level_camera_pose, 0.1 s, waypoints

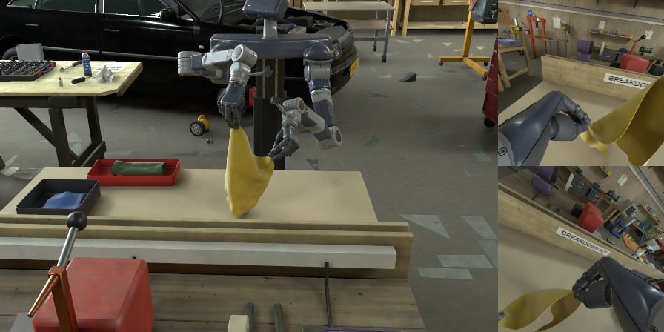R -52 582 1572, 0 100 0, -41 0 -91, 0, tips 13 41 125, 23 48 125, 4 51 126, -10 43 56, -22 42 51. L 80 717 1612, -61 69 -38, -44 10 89, 0, tips 14 -44 124, 26 -47 125, 6 -51 126, -10 -42 56, -22 -42 51. Base. Camera 1744, 0 43 90, 100 1 0
R487646643500600500459500409000t500500500i500500500m500500500r500500500l500500500 L520679653439569462456510589000t500500500i500500500m500500500r500500500l500500500 B500500500

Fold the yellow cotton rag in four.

R486647643501600500468500405000t505527488i497487494m501487492l501499501 L523676651440575472465507594000t504475488i494510495m498513493l501501501 B500499500
